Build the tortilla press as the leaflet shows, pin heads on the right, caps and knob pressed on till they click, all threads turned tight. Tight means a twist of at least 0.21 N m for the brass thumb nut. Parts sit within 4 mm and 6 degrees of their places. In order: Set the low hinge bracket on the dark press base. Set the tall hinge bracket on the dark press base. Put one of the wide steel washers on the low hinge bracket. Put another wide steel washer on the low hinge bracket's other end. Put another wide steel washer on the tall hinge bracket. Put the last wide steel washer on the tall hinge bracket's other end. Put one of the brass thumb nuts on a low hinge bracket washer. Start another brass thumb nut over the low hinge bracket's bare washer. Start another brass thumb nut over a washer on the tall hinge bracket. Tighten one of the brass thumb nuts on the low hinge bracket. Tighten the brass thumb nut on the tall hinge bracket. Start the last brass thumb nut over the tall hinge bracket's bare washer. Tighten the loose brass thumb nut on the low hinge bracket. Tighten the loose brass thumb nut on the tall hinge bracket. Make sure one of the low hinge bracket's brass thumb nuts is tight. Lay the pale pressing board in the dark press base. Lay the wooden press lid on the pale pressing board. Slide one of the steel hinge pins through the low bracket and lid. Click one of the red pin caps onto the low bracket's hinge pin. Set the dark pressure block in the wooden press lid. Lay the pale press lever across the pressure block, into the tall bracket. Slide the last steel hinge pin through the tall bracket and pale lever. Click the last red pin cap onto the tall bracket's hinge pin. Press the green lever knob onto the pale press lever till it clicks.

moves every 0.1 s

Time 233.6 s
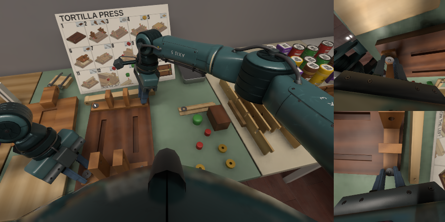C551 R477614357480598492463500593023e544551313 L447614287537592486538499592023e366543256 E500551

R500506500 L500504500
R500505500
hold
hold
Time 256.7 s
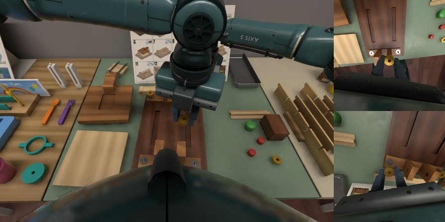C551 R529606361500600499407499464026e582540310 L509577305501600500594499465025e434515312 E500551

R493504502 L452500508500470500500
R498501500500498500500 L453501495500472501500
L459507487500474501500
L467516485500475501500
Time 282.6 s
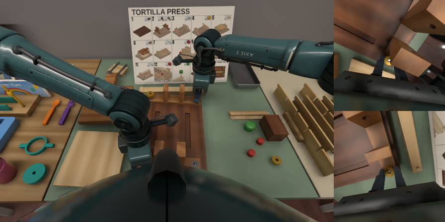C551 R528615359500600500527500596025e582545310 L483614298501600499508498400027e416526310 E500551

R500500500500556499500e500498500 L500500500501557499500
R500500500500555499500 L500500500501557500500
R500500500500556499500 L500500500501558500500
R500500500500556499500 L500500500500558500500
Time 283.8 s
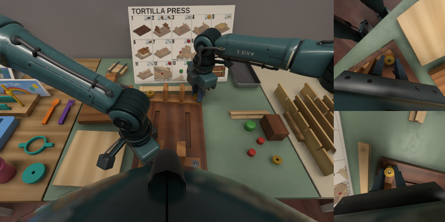C551 R528615359501600500530500405025e582545310 L483613298501600499446501584027e419519310 E500551

R500500500500554500500 L499500499500554499500
R500500500500534500500 L499500500500534499500
R500500500500512500500 L500500500500513500500e502497500
hold
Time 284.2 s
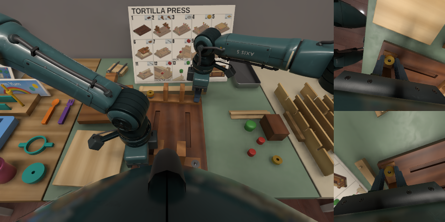C551 R528614359501600500480500402027e582545310 L482613298502600499495501600027e419518310 E500551

hold
L500500500500477500510
L500499500500453500505
L500499500500445500500e499502500
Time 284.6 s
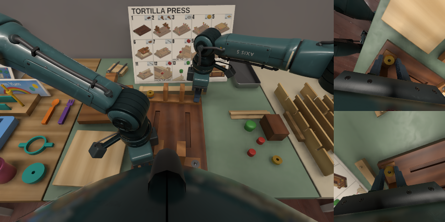C551 R528614359500600500479500402027e582545310 L482613298501600499471501596036e418519310 E500551

L500500500500444500500
L500500500499444500500
L500500500499451500468e499502500
L500500500500481500500
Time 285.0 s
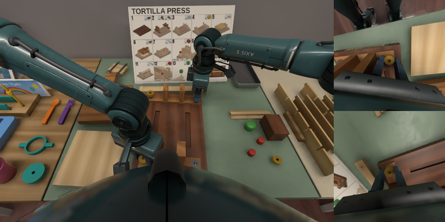C551 R528615359500600500479500402027e582545310 L483613298502600498406502534027e418521310 E500551

L500500500501514500500
L500500500500528500500
L500500500500528500500
L500500500500519500500
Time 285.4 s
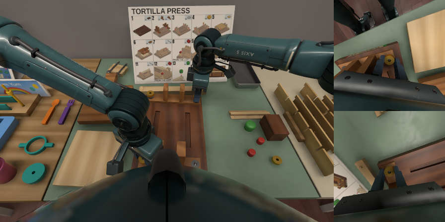C551 R528615359500600500479500402027e582545310 L482613298502600499420502560027e418520310 E500551

hold
hold
hold
R501500500500501500510 L500499500500501500510
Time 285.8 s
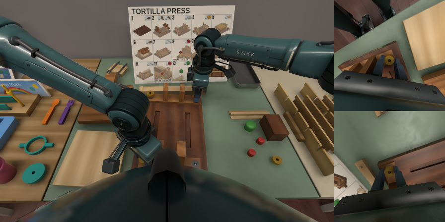C551 R528615359500600500479500402027e582545310 L482613298502600499424502565027e418520310 E500551

R501500500500501500505 L500499500500501500505
hold
R499500500
hold
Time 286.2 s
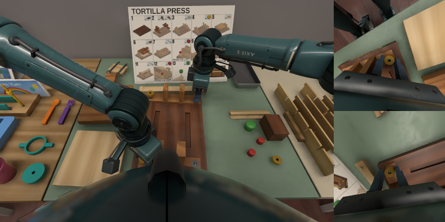C551 R528615359500600500478500402032e582545310 L482613298502600499424502565032e418520310 E500551

L500500500
hold
hold
R500491500500497500500 L500490500
R502483498500493500500 L497480500
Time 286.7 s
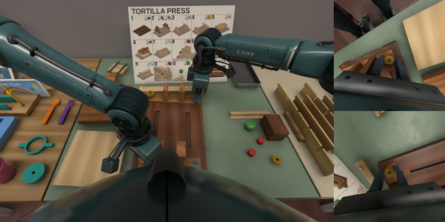C551 R528613359500600500480500402032e582545310 L482611298502600499424502565032e417519309 E500551

R508481492500486500500 L484476500
R515485485500477500500 L469476501e464482478
R524493477500468500500 L453479502
R531502470500463500500 L441483503500500501500
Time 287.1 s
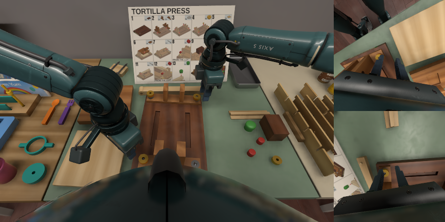C551 R535607353500600500514500401032e592541306 L469601298502600499424502565032e401513299 E500551

R534506468499461500500 L436486503
R534507468499460500510 L436487502
R534508467500460500500e534497472 L442488501499500501500e450525439
R534508467500460499500 L449489501e462534445
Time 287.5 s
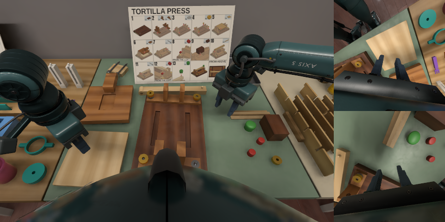C551 R550610338500600500568500427042e609541294 L443595300502600499424502565032e374519273 E500551

R534507468500460499500 L462492501
R534508468499460500500 L476496501
R534509468499461500500 L489498501
R534508468499461500500
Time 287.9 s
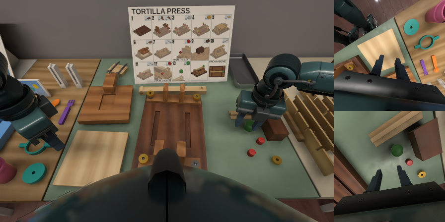C551 R565614323500600500598500480042e622541278 L431592300502600499425502566032e368527261 E500551

R534507467500460499500
R534508467500460500500
R532507469499462500500
R529506473499466499500
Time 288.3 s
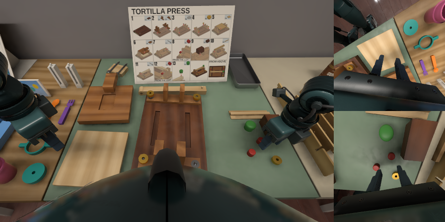C551 R579617309500600500592500539042e630541258 L431592300501600499424502566032e368527261 E500551

R521505480500475500500
R513503487500484500500
R506501494500492499500
hold
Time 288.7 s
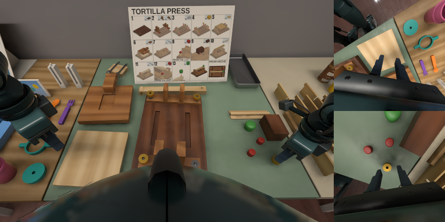C551 R586618302500600500578500562042e632540248 L431592300501600499424501565032e368527261 E500551

hold
hold
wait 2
R498508498
R496516497
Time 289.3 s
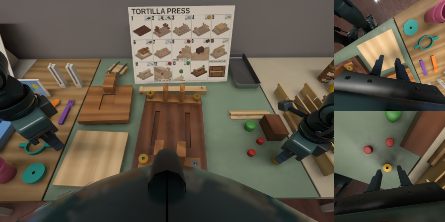C551 R585619302500600500578500562042e632540249 L431592300501600499424501565032e368527261 E500551

R496518498
R498516499
R500510499
R501503500500500501500
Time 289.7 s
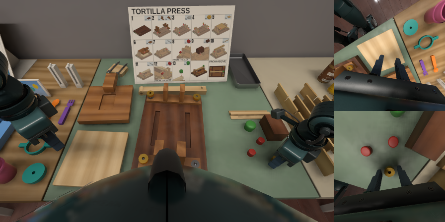C551 R584626301500600500578500562042e632542251 L431592300501600499424501565032e368527261 E500551

R500500500
R500499500500500500460
R500499500500500500460
R500500500500500500460
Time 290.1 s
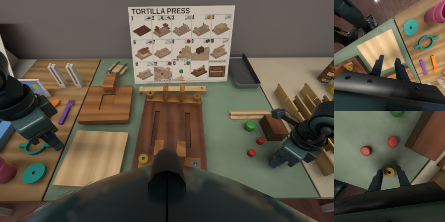C551 R584626301500600500578500562038e632542251 L431592300501600499424501565032e368527261 E500551

R500500500500500500467
hold
hold
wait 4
R499493500500496500500 L506502507500492500500
